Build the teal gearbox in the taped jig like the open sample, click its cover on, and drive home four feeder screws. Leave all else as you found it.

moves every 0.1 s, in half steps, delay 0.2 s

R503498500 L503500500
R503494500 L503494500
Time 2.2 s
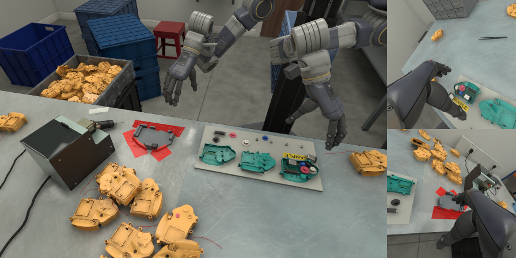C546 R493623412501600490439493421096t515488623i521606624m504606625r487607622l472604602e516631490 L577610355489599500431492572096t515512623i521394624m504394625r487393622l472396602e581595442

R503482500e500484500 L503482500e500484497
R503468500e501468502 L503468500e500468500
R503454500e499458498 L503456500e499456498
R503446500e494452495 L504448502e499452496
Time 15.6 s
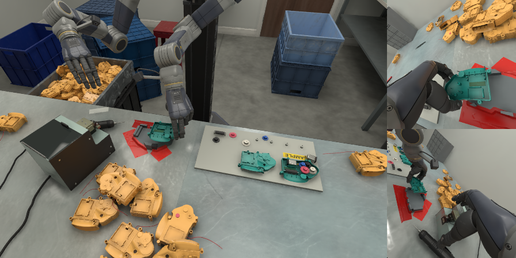C546 R419607410519594471550466421096t515488623i521606624m504606625r487607622l472604602e412613503 L484638386501600500471501596051t515488624i523419625m506425625r490458556l478458551e494597488

L470516513e500498503
L484516509
L495512506
hold
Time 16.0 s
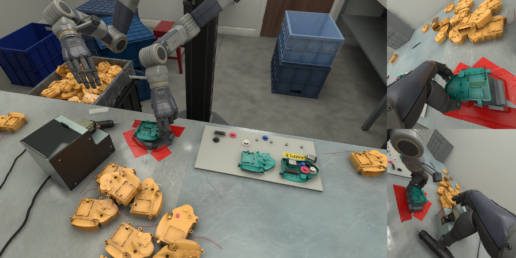C546 R419607410519594471550466421096t515488623i521606624m504606625r487607622l472604602e412613502 L473642390501600500471501596051t515488624i523419625m506425625r490458556l478458551e494596490

L501500502
hold
hold
L506512498500506503500
L508524497500512503500
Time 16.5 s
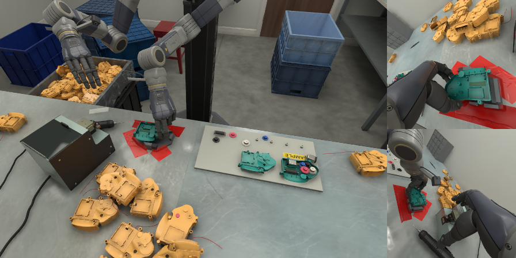C546 R419607410519594471550466421096t515488623i521606624m504606625r487607622l472604602e412613503 L472643391500600500471500596051t515488624i523419625m506425625r490458556l478458551e494596490

L506524498500508503500
L506518501
L504510502
L501504502
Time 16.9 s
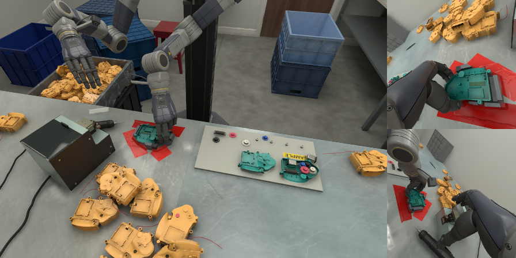C546 R419607410519594471550466421096t515488623i521606624m504606625r487607622l472604602e412613503 L473647390499600500476500597051t515488624i523419625m506425625r490458556l478458551e496598490

L501500502
Lt500478497i500510499r499499500
Lt500484498i500508499m500507498r500499500
Lt500495500i500503500m500503500
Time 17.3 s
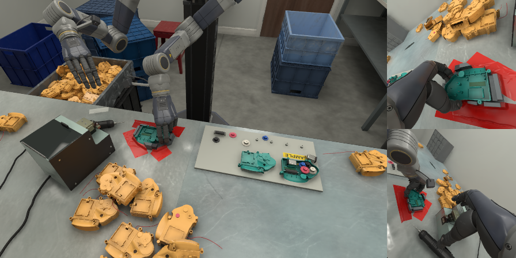C546 R419607410519594471550466421096t515488623i521606624m504606625r487607622l472604602e412613503 L473649390498600500476500597051t515488624i523419625m506425625r490458556l478458551e496599490

Lt501501500i499499500m500499500r500501500
Lt501502500i499498500m500498500
Lt500503500i500497500m500497500
Lt500504500i500496500m500496500
Lm500490500r500500503l501502504
Lt501500500i500499500m500489500r500501503l500501503
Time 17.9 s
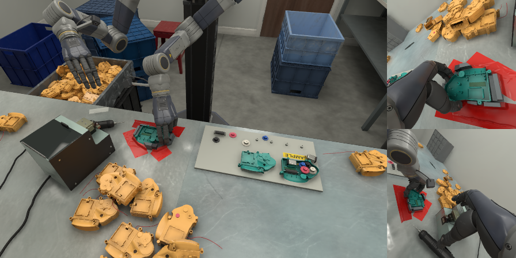C546 R419607410519594471550466421096t515488623i521606624m504606625r487607622l472604602e412613503 L473649391498600500476500597056t515491624i523417625m507423625r490458556l478458551e496599490

Lt500499500m500490500r500501507l501502506
Lr500500504l500500503
L503498500t500499500m499497500r500500503l500500503
L503488500r500500502l500500502
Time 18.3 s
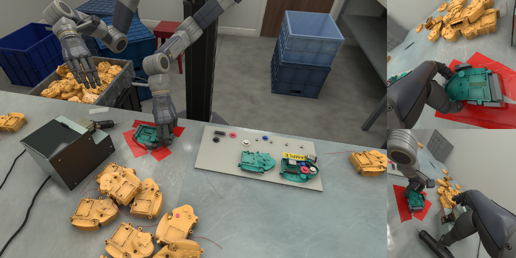C546 R419607410519594471550466421096t515488623i521606624m504606625r487607622l472604602e412613503 L473649391499600500476500597065t515493624i523414625m507412625r490459560l478460555e496599490

L501476502m500501500r500500502
L502464503m500504500r500500502
L507456503r500500502l501500501
L517462503m500503500
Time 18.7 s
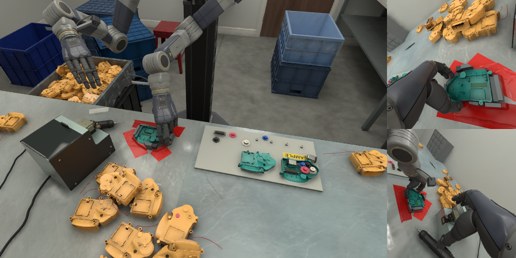C546 R419607410519594471550466421096t515488623i521606624m504606625r487607622l472604602e412613503 L473647390499600500476500597065t515492624i523414626m506410625r490459564l478460558e496598490

L527472503e496494508
L528482505e496496508
L521488505
L511494502
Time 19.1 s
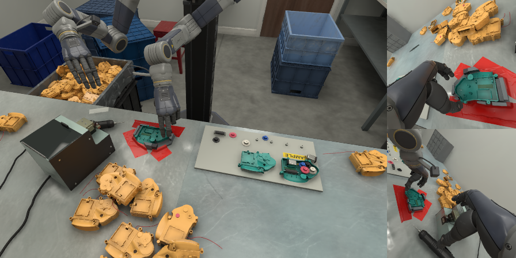C546 R419607410519594471550466421096t515488623i521606624m504606625r487607622l472604602e412613503 L476639391499600499476500597063t515492624i523414626m506414625r490459566l479460559e495597492

L506498501
hold
hold
hold
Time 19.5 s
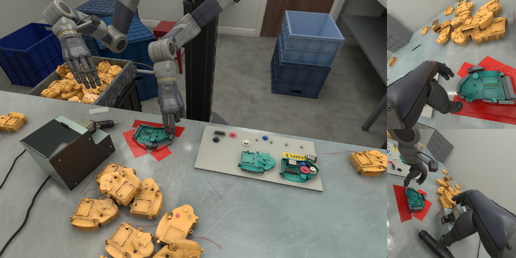C546 R419607410519594471550466421096t515488623i521606624m504606625r487607622l472604602e412613502 L479637391498600500476500597063t515492624i523414626m506414625r490459566l479460559e494597492

Lt500502500i499497500m500505499
Lt500508501i497490501m499521490
Lt500515500i494484500m499535472
Lt500516499i493485498m500534460
Lt500512498m501520462
Lm501507478
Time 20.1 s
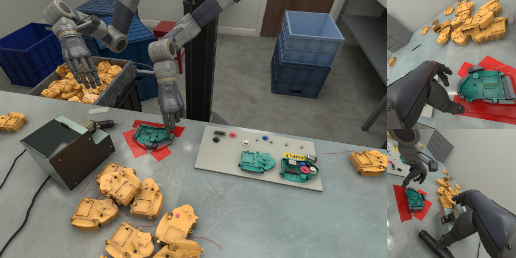C546 R419607410519594471550466421096t515488623i521606624m504606625r487607622l472604602e412613502 L479637391499600500476500597067t515504625i519400626m505444605r490459566l479460559e494597492

hold
Lm500500497
L504498502t500491501i500504501
L512488499t500484501i499511501
L523480498t500484498i500512501
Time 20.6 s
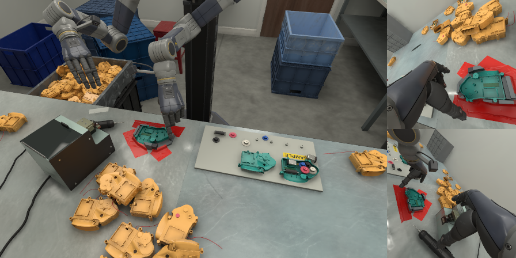C546 R419607410519594471550466421096t515488623i521606624m504606625r487607622l472604602e412613502 L479637391499600500476500597072t515512623i515395624m506456575r490459566l479460559e494597492

L544478496500498500500t500488492i500513495
L563482492500496500500t501487484i500513488
L581488490500494500500t501490486i501513483
L590492489500494500500t501488490i501510487e506506488
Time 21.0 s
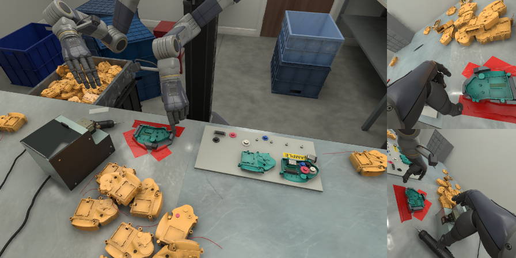C546 R419607410519594471550466421096t515488623i521606624m504606625r487607622l472604602e412613502 L484634391499600500475500597046t515494621i515410624m506456574r490459566l479460559e494597492

L594494488500494500500t501489496i502510494e506506484
L597496488500494500500t500494499i501510499e510510479
L600498489499494498500t501493500i501505500e512512472
L598500487499494498500i500505500e513510469
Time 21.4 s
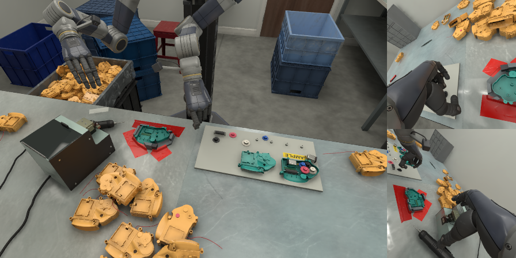C546 R419607410519594471550466421096t515488623i521606624m504606625r487607622l472604602e412613502 L502632388499600500471500596023t517479607i516426607m506456574r490459566l479460559e496599490

L597504488500494500500t500502499i500502499
L597508488500494500500t500502499i500503500
L594516488500496500500t500499500
L588526490500496500500
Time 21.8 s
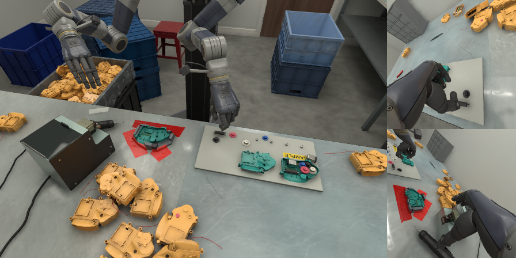C546 R419607410519594471550466421096t515488623i521606624m504606625r487607622l472604602e412613502 L524632385499600499467500594014t517474607i517433607m506456574r490459566l479460559e499601483

L572538491500496500500t500499500i500502500
L554546494500496500500t500495498i501506498m500500498r500500498l500500499e520512486
L535546498t500499500i500501500m501500500r500501500l500501500
L519540499499498498500i500498500m500500501
